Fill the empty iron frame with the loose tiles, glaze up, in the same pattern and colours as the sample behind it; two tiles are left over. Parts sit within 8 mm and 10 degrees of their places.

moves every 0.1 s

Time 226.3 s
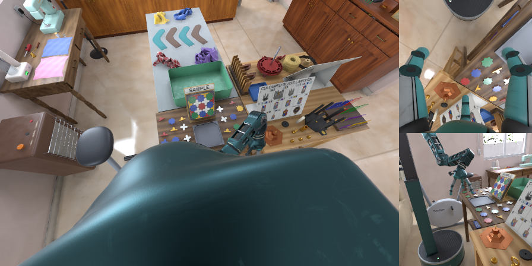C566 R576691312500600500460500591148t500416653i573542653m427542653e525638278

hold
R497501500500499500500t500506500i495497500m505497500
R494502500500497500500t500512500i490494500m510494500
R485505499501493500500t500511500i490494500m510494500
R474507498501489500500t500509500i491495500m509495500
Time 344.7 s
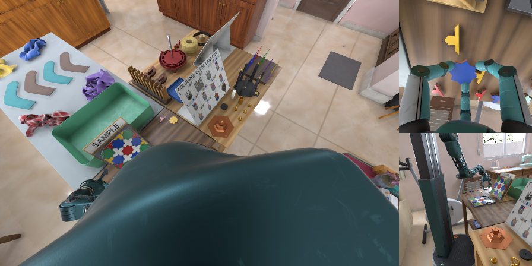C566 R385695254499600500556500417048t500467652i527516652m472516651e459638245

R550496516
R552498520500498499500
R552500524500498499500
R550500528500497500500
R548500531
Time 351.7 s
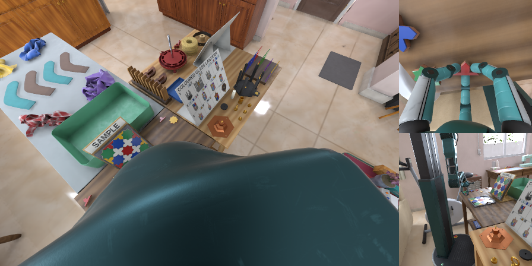C566 R426704214500600500598500520020t500479653i518511653m489506653e501648250

Rt500503499i497498499m503498498
Rt500507497i492495496m507496495
Rt500510496i488493495m510494493
Ri489494495m511494493
Ri491495496
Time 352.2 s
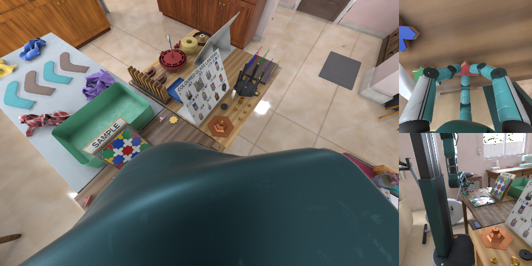C566 R426704214500600500598500520014t500482652i515509651m490506652e501648250

hold
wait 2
R500499500t500506498i493496497m509495495
R500496500t500504498i495498498m507496496
R500493500500501500500
R501488502500503500500
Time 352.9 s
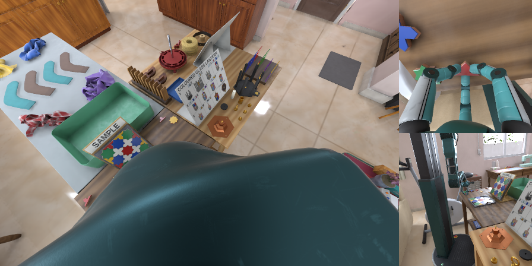C566 R426703214500600500598500520015t500482652i515509651m490506652e501648250

R502485505500505500500t500505498
R504483511500510500500
R506485517500516500500
R508489524500524500500i494497497m508495495
R510493529500529500500t500506498i493497497m509494495
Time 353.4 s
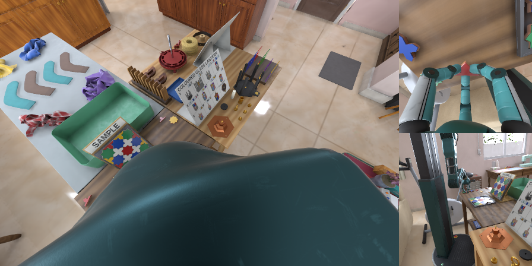C566 R428695221500600499600500496015t500482652i515509651m490506652e504648251

R511496533501534500500t500507497i492496496m510494494
R512498536501536499500i491496496m511493494
R513499537500537499500i491496496
R513500537500537500500i491496496
R512501535501535500500i491496496
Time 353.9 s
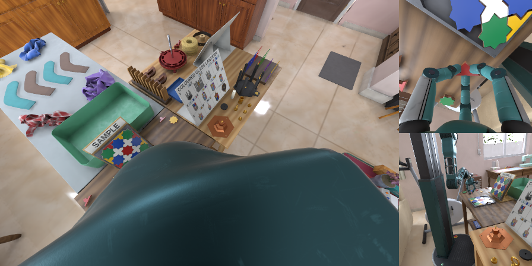C566 R434694239499600499578500438014t500482652i515509651m490506652e509647253

R511502531501531499500
R509502526501526499500
R507503520501521499500i491496496
R505503514501515500500i491496496
R503503509501509500500i491497496
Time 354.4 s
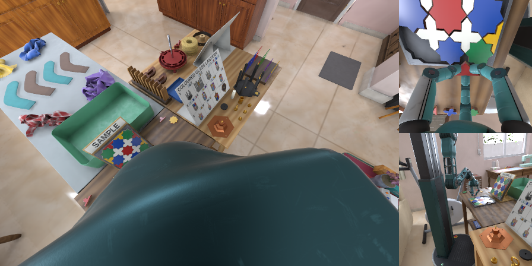C566 R439695251500600499545500410014t500482652i515509651m490506652e510647251

R502502505501505500500i491497496
R500501502i491497496
Ri491497496
R500500500i491497496
Ri491497496
Ri491497496
R500500500i491497496
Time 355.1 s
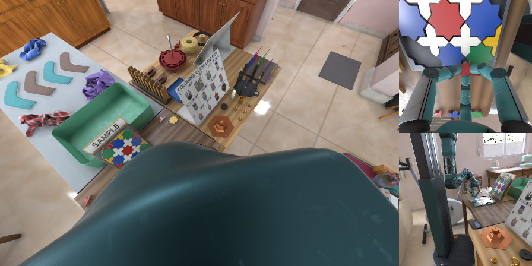C566 R439696253500600500541500409014t500482652i515509651m490506652e510647251

R500503500i491497496
R500506500i491497496
R500507500i491497496
R500506500i491497496
R500504500i491497496m511493493
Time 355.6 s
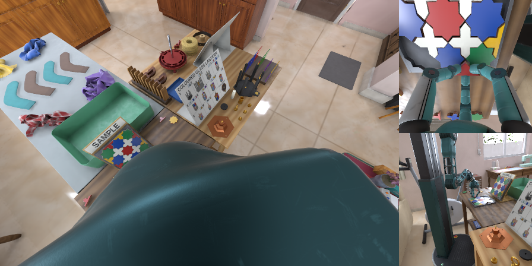C566 R439698253500600500541500409014t500482652i515509651m490506652e510647251

Rt500505498i493498497m508495495
Rt500502499i498499499m503498498
Rt500499500i501500500m499500500
Rt500499500i501501500m499501500
Rt500498500i502501500m499501500
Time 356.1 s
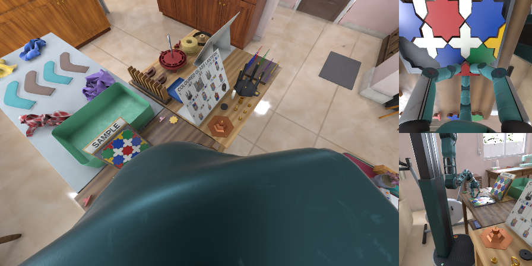C566 R439699253500600500541500409018t500481652i516509652m488507653e511647251

Rt500497500i502501500m498501500
Rt500497500i503502500m498501500
Ri502501500
Rm495503500
Ri500500501m494503500
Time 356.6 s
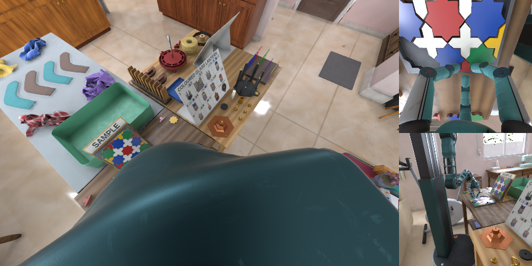C566 R439699253500600500541500409024t500478652i519511652m485509653e511647251

hold
hold
R499496497
R497492493
R492490485499501500500
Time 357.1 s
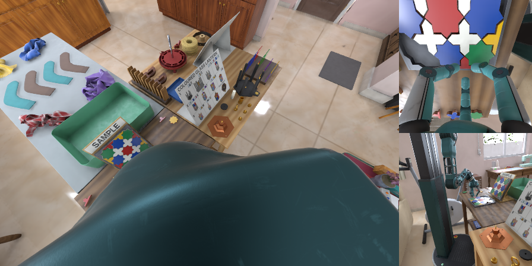C566 R438697251499600500541500409027t500478652i519511652m481511653e510647251

R488491476t500497501i503502500m497502500
R483494466500501499500t500491501i508505500m492504500
R480496458500502499500t500486500i512507500m488507500
R476497452500503500500t500487500i512507500m488507500
R475498448
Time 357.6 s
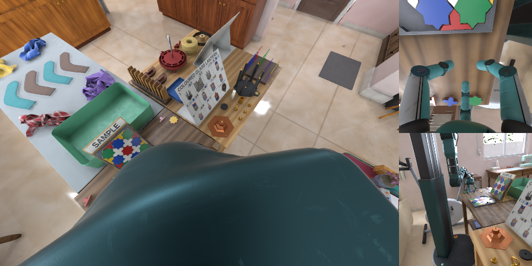C566 R429694231499600500537501407055t500464653i531518653m469518653e495648246

R474499447499502500500m496502500
R475500447499503499500
R476502451
R478503455499502500500
R482505463
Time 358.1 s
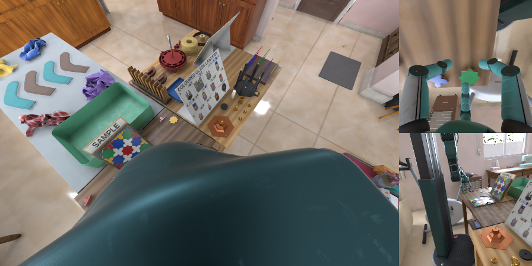C566 R416695205500600500534500406060t500462653i533519653m467519653e476643231

R486506471500501500500
R491506480500501500500
R494505486
R497504493
R498502497
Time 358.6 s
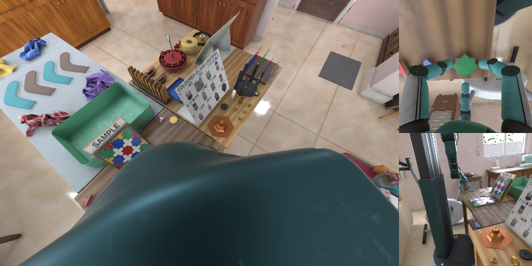C566 R413698197500600500533500405060t500462653i533519653m467519653e469638223

hold
hold
hold
R499506499
R499512498t500501500i499500500m501500500
R500514499t500505499i495497499m505497499
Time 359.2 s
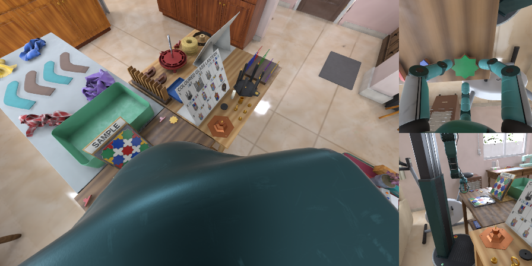C566 R412701197500600500533500405059t500462653i533519653m467519653e468638222

R500512500t500503500i498499500m502499500
R500508500t500503499i497498499m503498499
Rt500506499i493496498m507496498
Rt500501500i499500500m501500500
R500500500t500499501
Rt500503499i497498499m504498499
Rt500508498i491495497m510494497
Rt500512496i486492495m514492495
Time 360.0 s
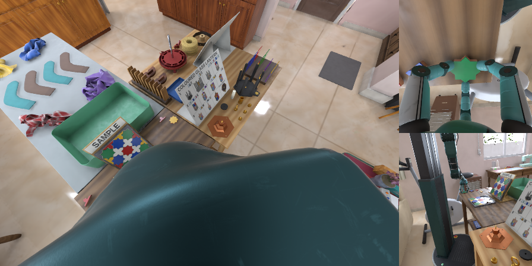C566 R412704197500600500533500405048t500467652i528516651m472516652e468638222

hold
Rt500510497i488493496
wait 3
R500498500
R500495500
R501490502
R501486506
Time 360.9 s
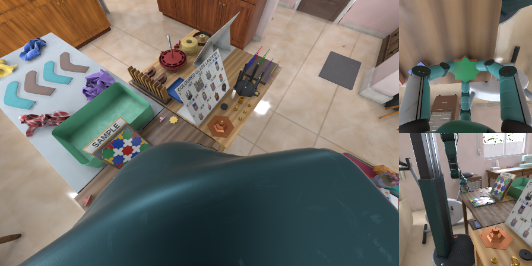C566 R412702197500600500533500405048t500467652i528516651m472516652e468638223

R502483513
R503484522500499500500
R505487533
R506491543500498500500
R508494551
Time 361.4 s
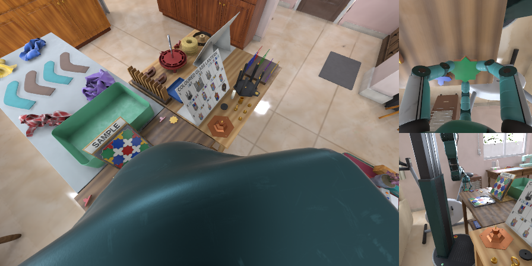C566 R414695210500600500534500406048t500467652i528516651m472516652e474642231

R508497556500498500500
R509499559
R509500559501498500500
R509500560501498500500
R508500560501498500500
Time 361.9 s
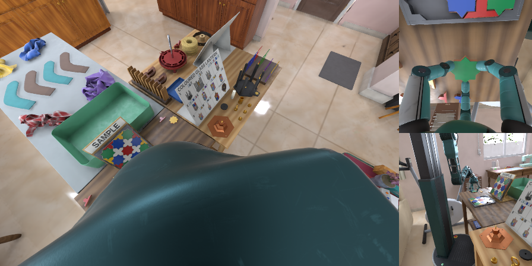C566 R418694240500600499537499407048t500467652i528516651m472516652e487647244

R508501557
R508502552501498501500
R507503546
R505503537
R503503527501499500500
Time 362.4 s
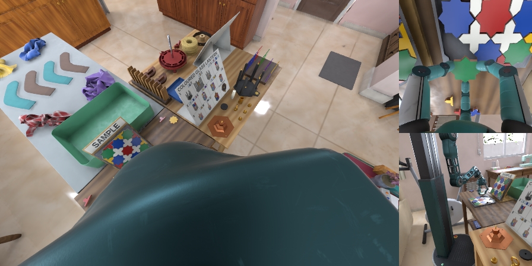C566 R422695265500600499540499408048t500467652i528516651m472516652e494648249

R502503519
R501502512
R501501505
R500500501
hold
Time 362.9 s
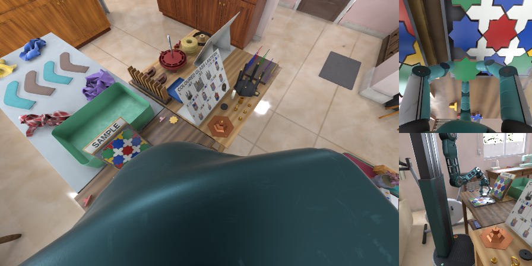C566 R423696271500600500540500409048t500467652i528516651m472516652e495648249

R500500500
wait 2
R500503500
R500506500500499500500
R500507500
R500506499
